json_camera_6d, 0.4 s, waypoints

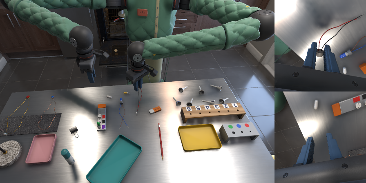R -211 -65 835, 2 68 73, 2 73 -69, 28. L 4 -22 894, 1 69 73, -72 51 -47, 16. Camera 708, -2 -68 -73
{"right": {"position": [-0.211, -0.065, 0.835], "rotation": [1.000, -0.028, 0.001, 0.021, 0.728, -0.685], "gripper": 0.028}, "left": {"position": [0.004, -0.022, 0.894], "rotation": [0.699, 0.514, -0.497, -0.715, 0.514, -0.474], "gripper": 0.016}}

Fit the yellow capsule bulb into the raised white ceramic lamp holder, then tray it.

{"right": {"position": [-0.191, -0.064, 0.842], "rotation": [1.000, -0.028, 0.000, 0.020, 0.728, -0.685], "gripper": 0.028}, "left": {"position": [-0.008, -0.065, 0.800], "rotation": [0.626, 0.649, -0.432, -0.705, 0.235, -0.669], "gripper": 0.000}}
